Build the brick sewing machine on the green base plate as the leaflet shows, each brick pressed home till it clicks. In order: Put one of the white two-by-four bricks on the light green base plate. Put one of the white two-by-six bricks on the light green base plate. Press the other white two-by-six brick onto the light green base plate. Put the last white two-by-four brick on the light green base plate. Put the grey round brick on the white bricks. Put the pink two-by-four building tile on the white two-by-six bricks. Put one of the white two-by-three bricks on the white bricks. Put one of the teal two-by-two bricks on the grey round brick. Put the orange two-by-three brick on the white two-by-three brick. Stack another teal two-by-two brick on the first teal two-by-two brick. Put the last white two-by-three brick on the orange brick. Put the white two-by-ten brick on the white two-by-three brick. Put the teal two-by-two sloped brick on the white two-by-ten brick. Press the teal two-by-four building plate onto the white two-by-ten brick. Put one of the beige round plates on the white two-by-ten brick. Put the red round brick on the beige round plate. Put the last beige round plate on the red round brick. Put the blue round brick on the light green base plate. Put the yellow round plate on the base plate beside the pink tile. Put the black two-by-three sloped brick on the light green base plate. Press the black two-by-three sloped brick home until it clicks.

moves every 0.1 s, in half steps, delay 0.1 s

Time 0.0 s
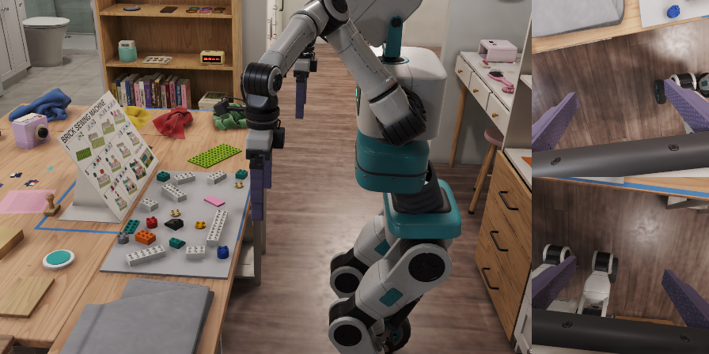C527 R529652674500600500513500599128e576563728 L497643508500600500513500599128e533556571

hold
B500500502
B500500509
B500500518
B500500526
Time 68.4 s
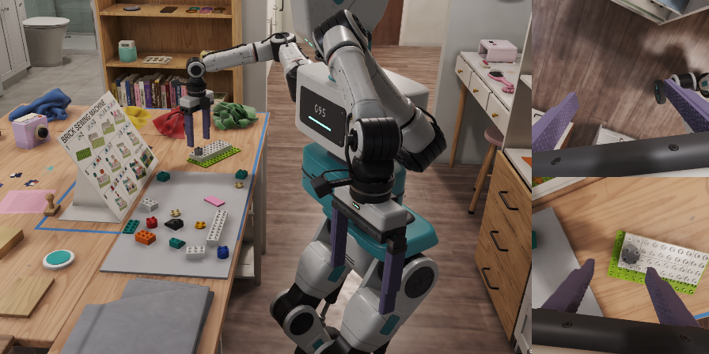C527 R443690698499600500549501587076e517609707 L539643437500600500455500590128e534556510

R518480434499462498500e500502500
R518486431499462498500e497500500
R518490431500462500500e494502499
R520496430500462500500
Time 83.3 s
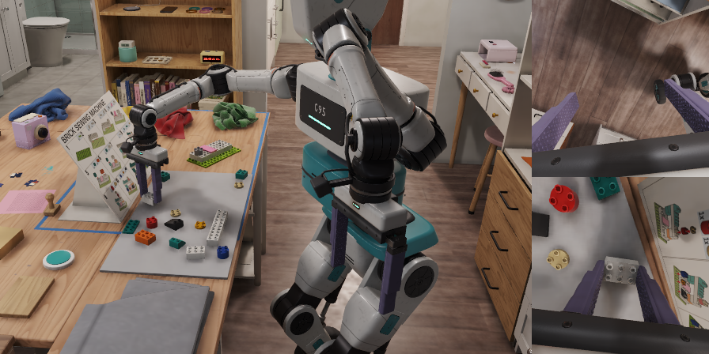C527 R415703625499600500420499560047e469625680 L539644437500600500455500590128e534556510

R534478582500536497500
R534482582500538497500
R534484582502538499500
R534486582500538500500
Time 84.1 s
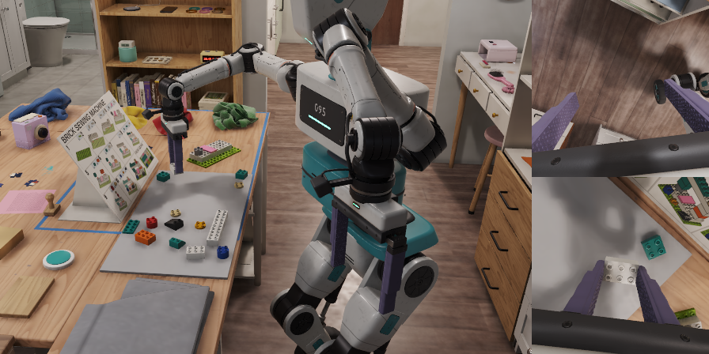C527 R430696661500600500464500593047e495613701 L539643437500600500455500590128e534556510

R534492582500536500500
R534492582500536500500
R534494585502538499500
R534496585502538499500
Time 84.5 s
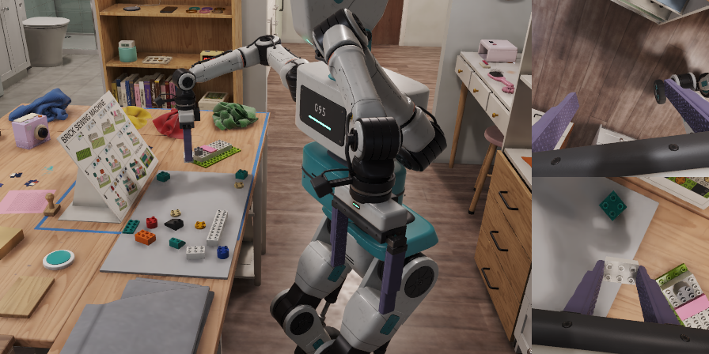C527 R438694679500600500492500600047e508609705 L539643437500600500455500590128e534556510

R536496583500538500500
R536498583500538500500
R536500583502538499500e545492506
R534502582502538499500
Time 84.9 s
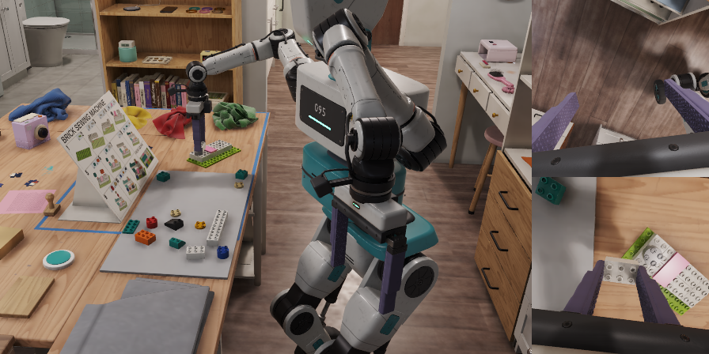C527 R445693695500600500517500598047e516606707 L539643437500600500455500590128e534556510

R533504583500538500500
R534506585500538500500
R534510582503536500500
R533518580503534500500
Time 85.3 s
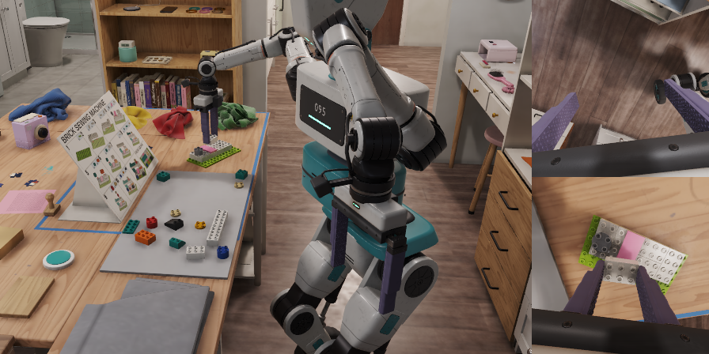C527 R453694716500600500548500588047e525604707 L539643437500600500455500590128e534556510

R531524574500530500500
R521528552500518500500
R512528529
R503516510
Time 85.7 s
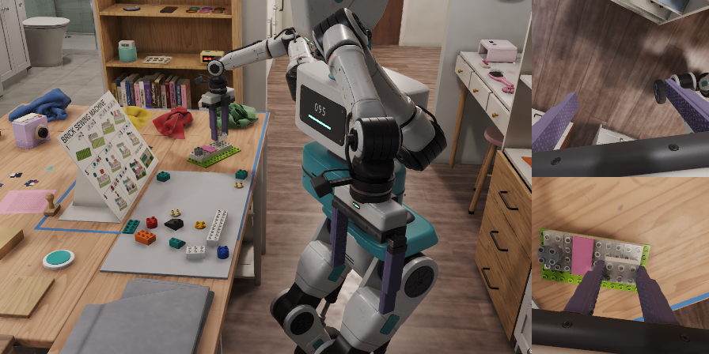C527 R459700729500600500563500578047e525605708 L539643437500600500455500590128e534556510

hold
R500500500
hold
hold
R500504500
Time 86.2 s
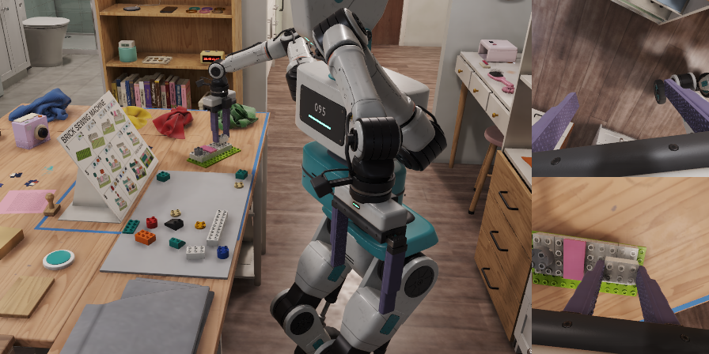C527 R459701730500600500563500578047e525605708 L539643437500600500455500590128e534556510

R500508500
R500508500
R500508500
R500510500
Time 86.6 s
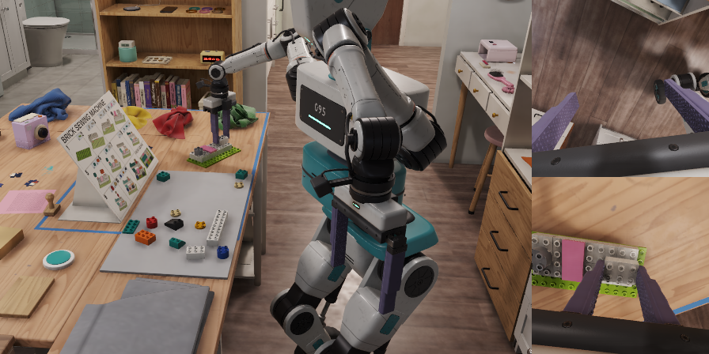C527 R459703730500600500563500578047e525606708 L539643437500600500455500590128e534556510

R500512500
R500518500
R500522500
R500524500
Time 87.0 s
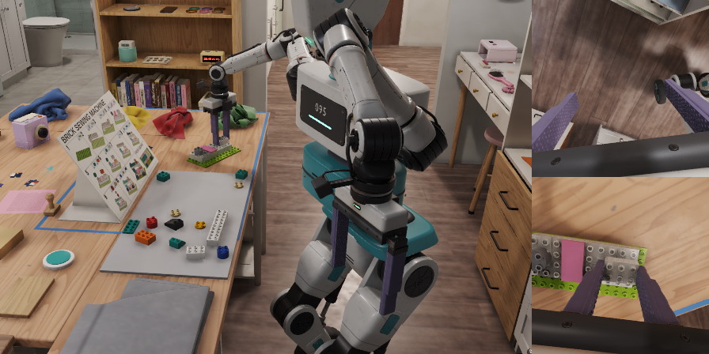C527 R459704730500600500563500578047e524606708 L539644437500600500455500590128e534555510

R500526500
hold
R500528500
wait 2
R500514500
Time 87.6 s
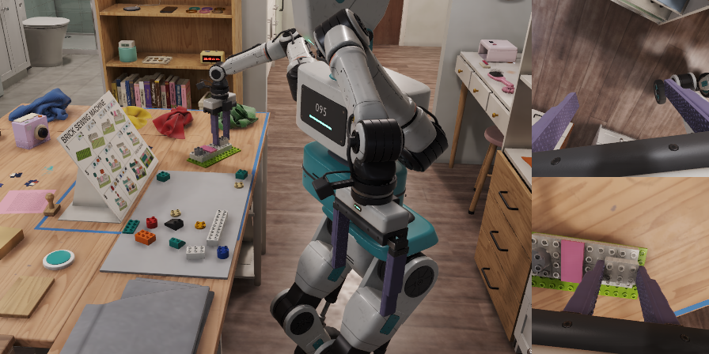C527 R459704730500600500563500578047e524606708 L539644437500600500455500590128e534556510

R500502500e510504500
R500498500
R500498500500500500510
R500498500500500500509
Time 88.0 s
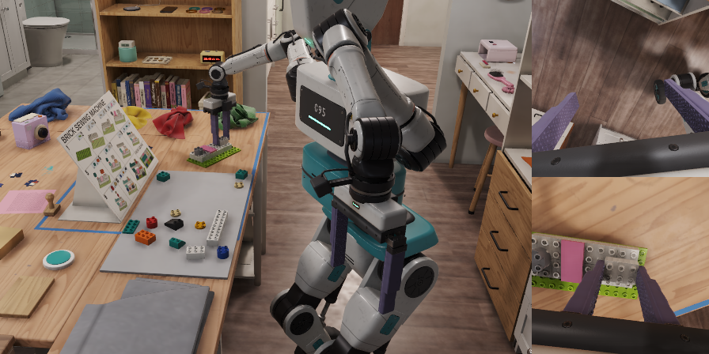C527 R459704730500600500563500578047e525607708 L539643437500600500455500590128e534556510

hold
hold
hold
R500488497
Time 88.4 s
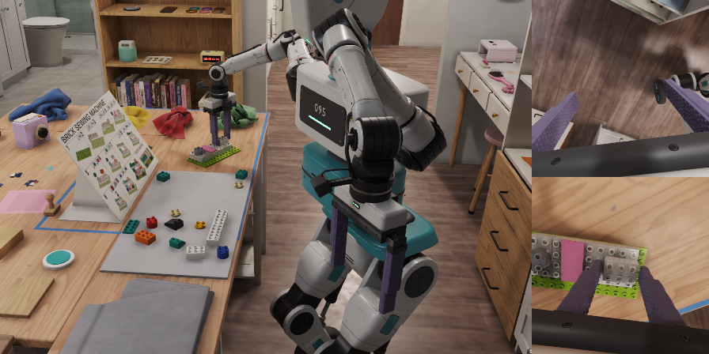C527 R459703730500600500563500578056e525607708 L539643437500600500455500590128e534556510

R503472490
R511454472500498500500
R520444450500494500488
R527450427500490500500
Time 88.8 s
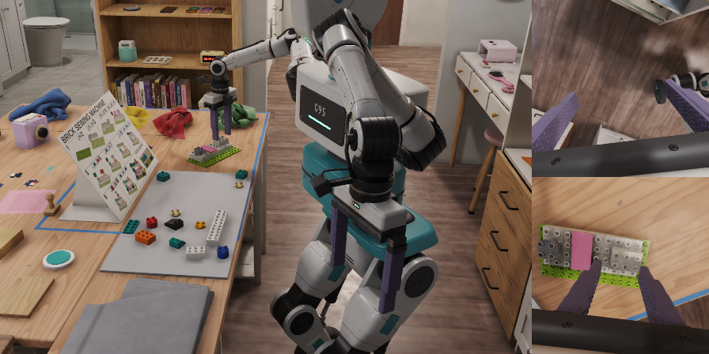C527 R462694724500600501561500579044e531603707 L539643437500600500455500590128e534556510

R532466410499486498500
R535480403499486498500
R535490401499486498500e535490493
R536500398497486500500
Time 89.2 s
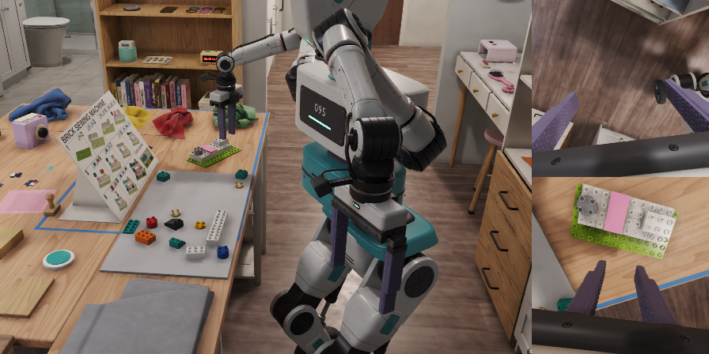C527 R468689706500600501554499584044e538598706 L539643437500600500455500590128e534556510

R534508399497486500500
R535514401499486498500
R535520403497486500500
R532530410497486500500e487504502
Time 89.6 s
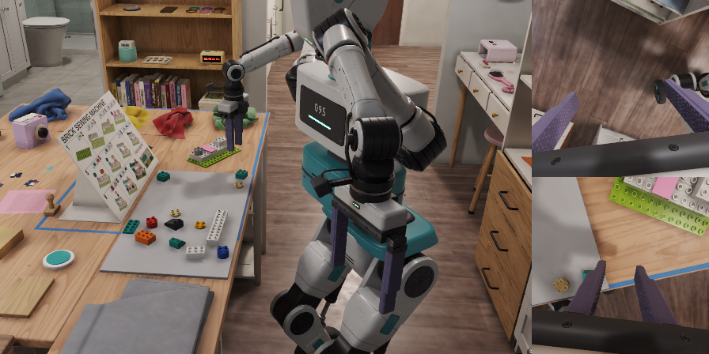C527 R475691684500600501544499590044e542596704 L539643437500600500455500590128e534556510

R528538421497488500500e478512507
R517536447
R511528474
R504516489
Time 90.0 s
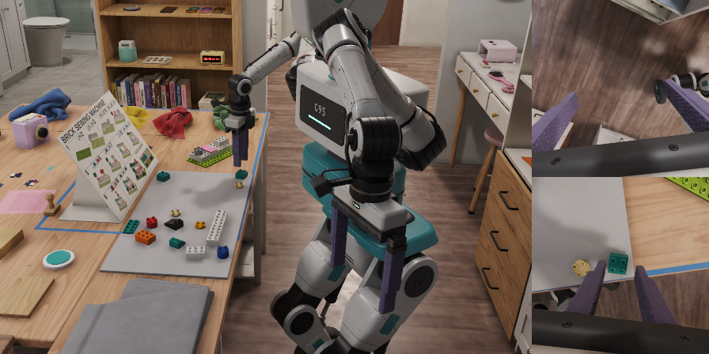C527 R480699670500600500538500592044e537597706 L539643437500600500455500590128e534556510

hold
hold
hold
R498504501
R498510501
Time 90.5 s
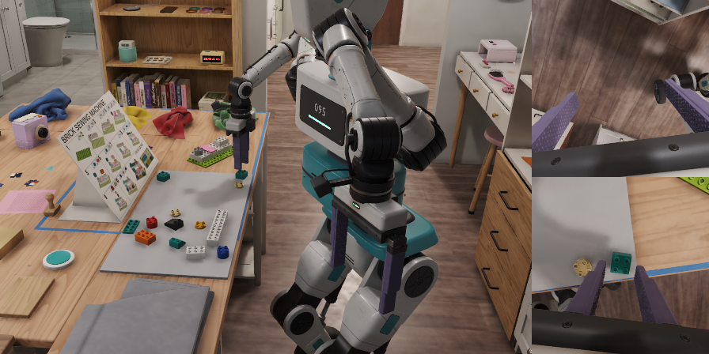C527 R480700669500600500539500592044e537598706 L539643437500600500455500590128e534556510

R501520502
R501526502
R500528500
R500528500
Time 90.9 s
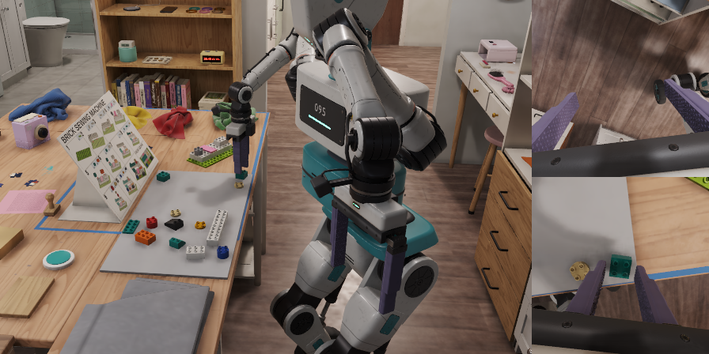C527 R481705669500600500539500592044e534599706 L539643437500600500455500590128e534556510

R500520500
R500512500
R500506500
hold
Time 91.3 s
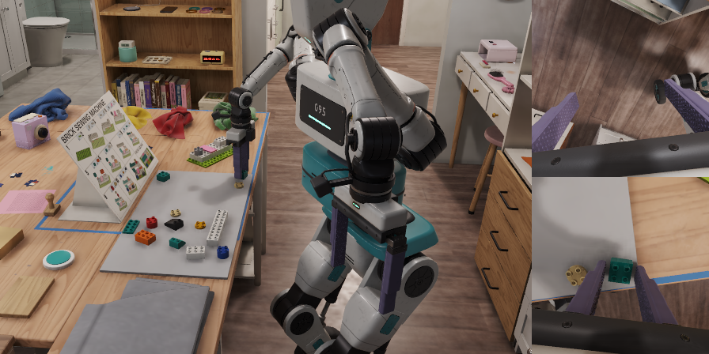C527 R480708669500600500538500592044e532599706 L539643437500600500455500590128e534556510

hold
R500500500502498499460
R500500500502498499460
R500500500500500500460
hold
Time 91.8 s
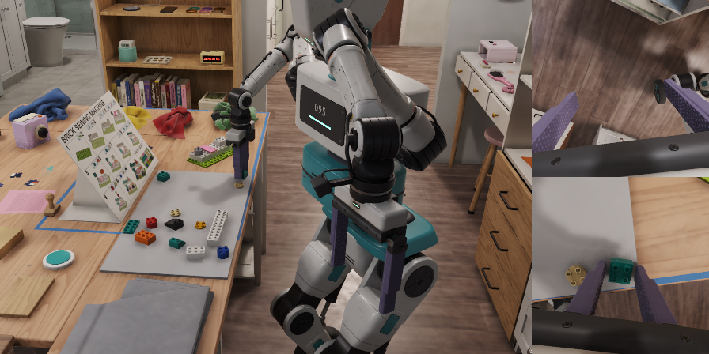C527 R480708669500600500538500593044e531599707 L539643437500600500455500590128e534556510

hold
R500500500500500500490
R500500500500500500490
R500500500500500500490
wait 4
R495488504
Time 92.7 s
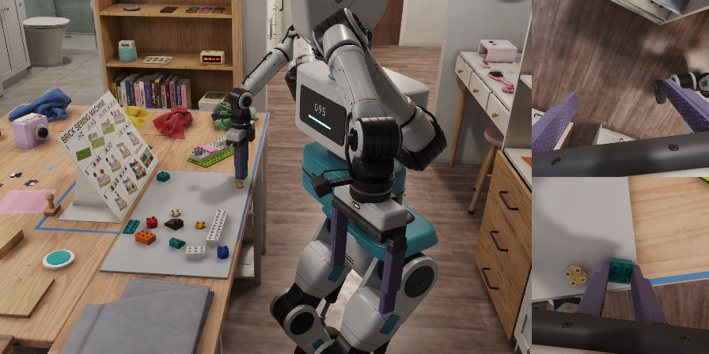C527 R481708669500600500538500593031e531599706 L539643437500600500455500590128e534556510

R488474511
R472462526500504500500e520500500
R453456543500508500500e510506500
R438456557500514500500e493506500
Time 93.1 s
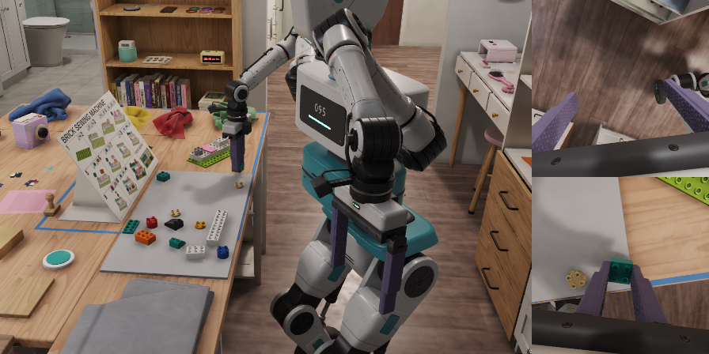C527 R474700675500600500541500591031e534599706 L539644437500600500455500590128e534556510

R431462565500516500500e480510503
R425470567500516500500e468514504
R423478568501516502500e460514503
R425484570503518500500e454516502
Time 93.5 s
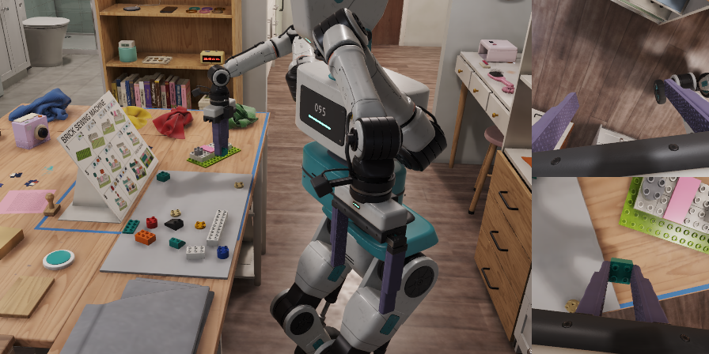C527 R461694688500600499550501586031e530601707 L539644437500600500455500590128e534556510

R425490570501518502500e450516500
R427502566501516502500e446520498
R435512559503512500500
R456520541503508500500
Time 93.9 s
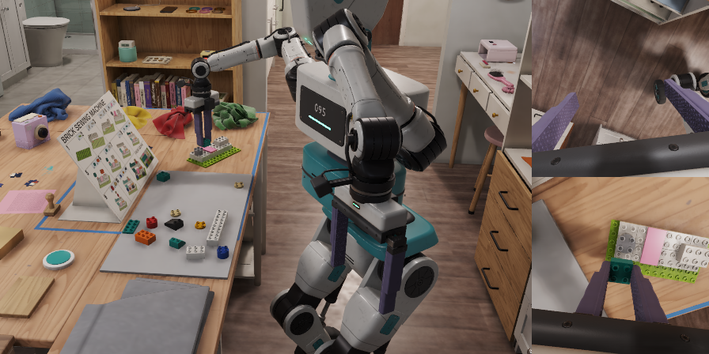C527 R443693704501600499562500579031e515606707 L539643437500600500455500590128e534556510

R478522521
R493516508
R500506503
hold
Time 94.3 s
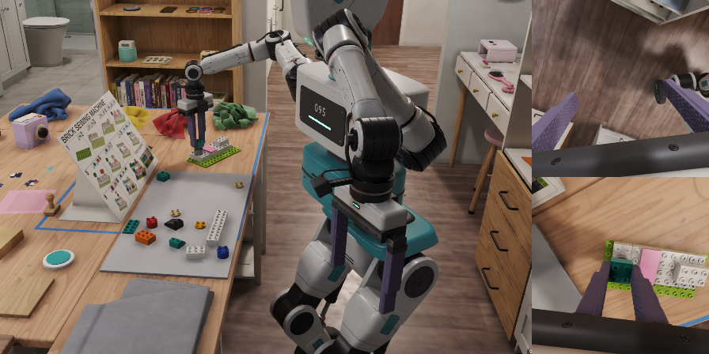C527 R440696707500600500563500578031e512607706 L539643437500600500455500590128e534556510

hold
R502504499
R502508499
R500508500
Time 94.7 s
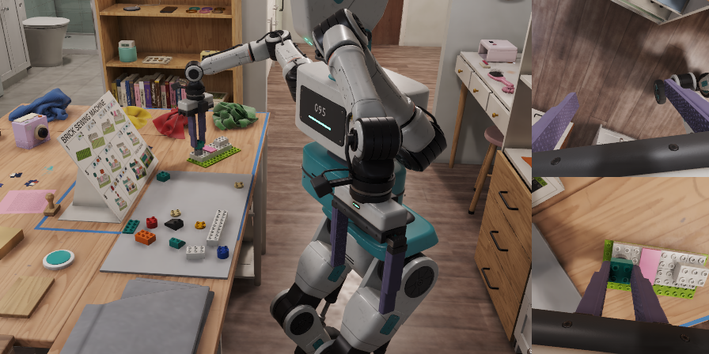C527 R441697707500600500563500578031e512607706 L539643437500600500455500590128e534556510

R500508500
R500510500
R500514500
R500520500
